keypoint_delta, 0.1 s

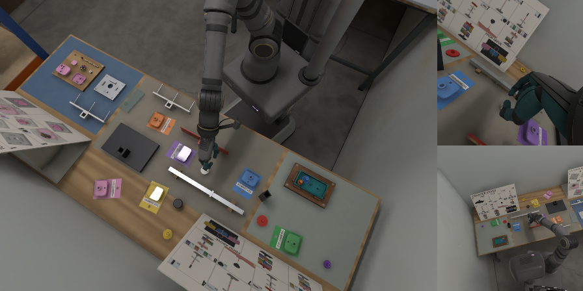R -36 754 205, 22 97 -12, -49 0 -87, 5, tips 14 27 90, 15 53 92, 6 37 62. Base. Camera 1640, -2 95 32, 100 2 0

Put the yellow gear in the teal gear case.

R500500500500500500500500500t500500500i499499500m500500500 B509497500
